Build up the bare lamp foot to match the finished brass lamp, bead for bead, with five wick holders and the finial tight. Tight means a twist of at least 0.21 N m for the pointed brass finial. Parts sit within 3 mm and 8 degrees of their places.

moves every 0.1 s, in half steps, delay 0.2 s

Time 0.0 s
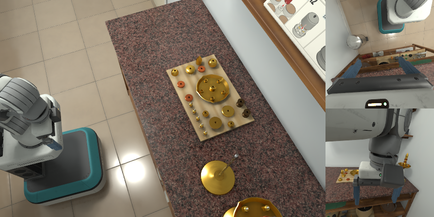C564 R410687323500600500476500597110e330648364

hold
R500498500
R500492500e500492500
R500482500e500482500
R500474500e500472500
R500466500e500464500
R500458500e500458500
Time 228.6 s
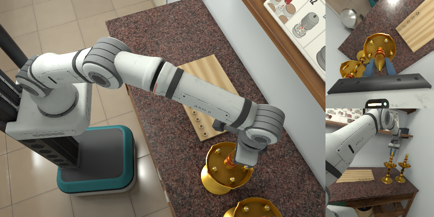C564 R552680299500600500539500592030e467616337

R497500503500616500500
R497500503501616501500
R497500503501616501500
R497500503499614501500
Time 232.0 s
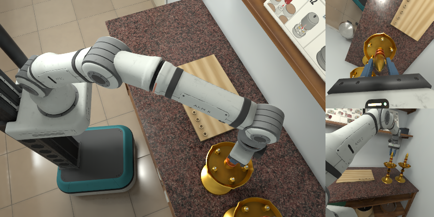C564 R552680299500600500550500587038e467616337

R500498500500384500500
R500498500500384500500
R500500500500384500500
R500500500500384500500
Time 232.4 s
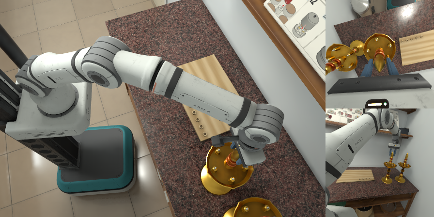C564 R551680299500600500470500595038e467616337

R500500500500386500500
R500500500500386500500
R499498501500384500500
R500498500500384500500
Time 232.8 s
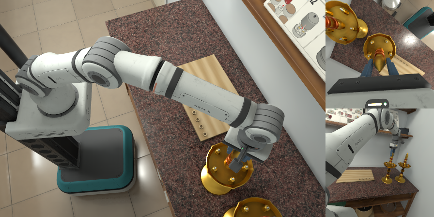C564 R551680299500600500410500543038e467616337

R500500500501384499500
R500500500503384500500
R499500499500400500481
R500498500500476500500
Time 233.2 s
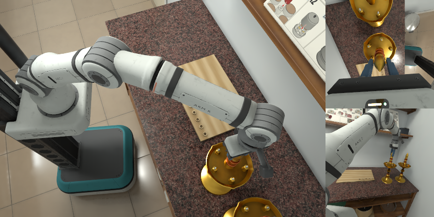C564 R551680299500600500404500473038e467616337

R499500501500560500500
R500500500500606500500
R500500500499616501500
R500500500499616501500
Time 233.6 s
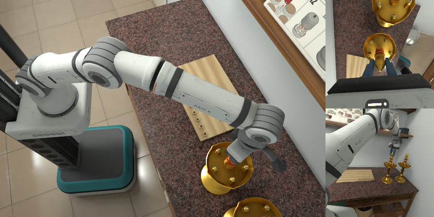C564 R551680299500600500417500444031e467616337

R499500501500616500500
R499500501500616500500
R497500500500614500500
R497500500499614501500
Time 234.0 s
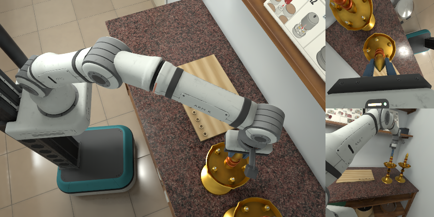C564 R552680299500600500403500523030e467616337

R497500500499616501500
R497500500500616500500
R497500500500616500500
R497500500500616500500
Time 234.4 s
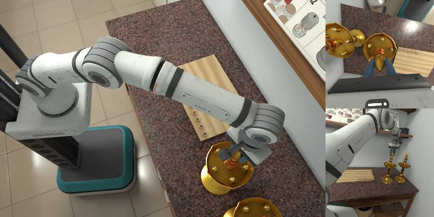C564 R552680299500600500450500587030e467616337

R497500500500616500500
R499500501499616501500
R499500501499616501500
R499500501500616500500
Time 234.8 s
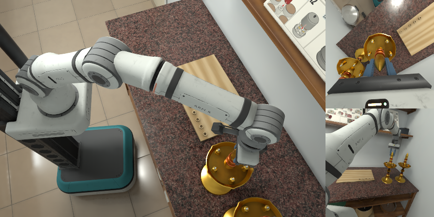C564 R552680299500600500529500596030e467616337

R497500503500616500500
R497500503500614500500
R497500503500614500500
R499500501499616501500
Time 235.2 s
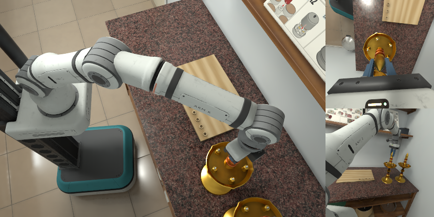C564 R552680299500600500590500543030e467616337

R499500501499616501500
R499500501500616500500
R499500501500616500500
R499500501500616500500
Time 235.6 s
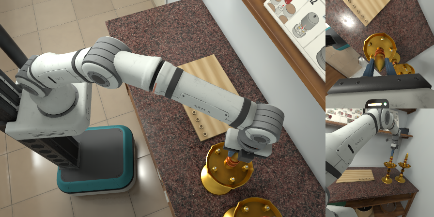C564 R551680299500600500593500464030e467616337

R499500501500616500500
R499500501500616500500
R499500501500608500500
R499500501500570500500
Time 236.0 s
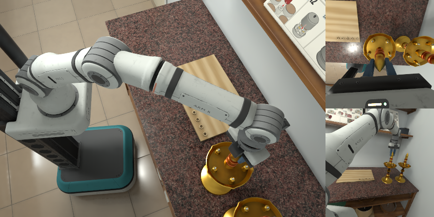C564 R551680299500600500537500407030e467616337

hold
hold
hold
R499500501500454500510
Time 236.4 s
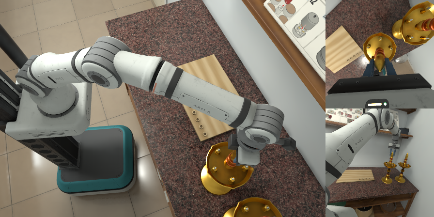C564 R551680299500600500486500401030e467616337

R499500501500408500508
R499500501500384500500
R500500500500382500500
R500498500500384500500
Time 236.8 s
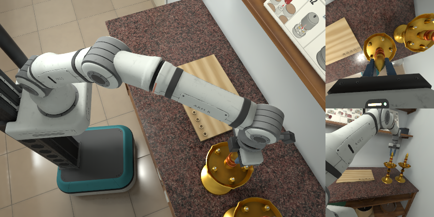C564 R551680299500600500516500401032e467616337

R500500500501386501500
R500498500501384501500
R500500500501384499500
R500500500501384499500
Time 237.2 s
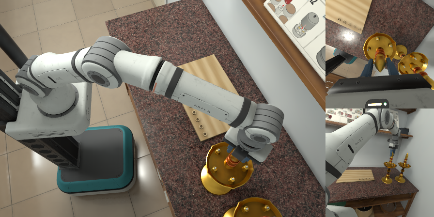C564 R551680299500600500583500445038e467616337

R499500499500386500500
R500498500500386500500
R500500500500384500500
R499498501500384500500
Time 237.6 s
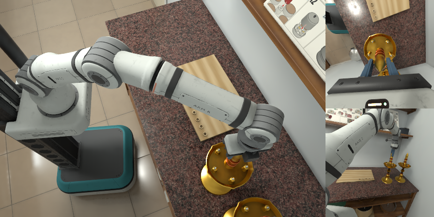C564 R551680299500600500597500523038e467616337

R500498500500384500500
R500498500500384500500
R500500500501386501500
R499500499501386501500
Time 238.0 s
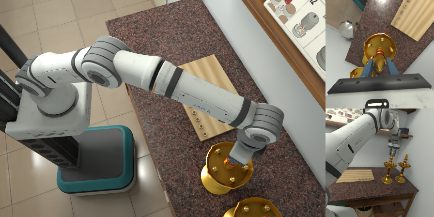C564 R551680299500600500549500587038e467616337

R500500500500384500500
R500500500501384499500
R499500501501384499500
R499500499500386500500
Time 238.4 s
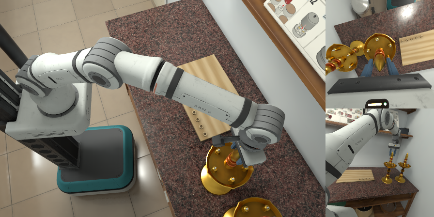C564 R552680299500600500470500595038e467617337

R499498499500386500500
R500498500500384500500
R500500500500384500500
R500500500500384500500
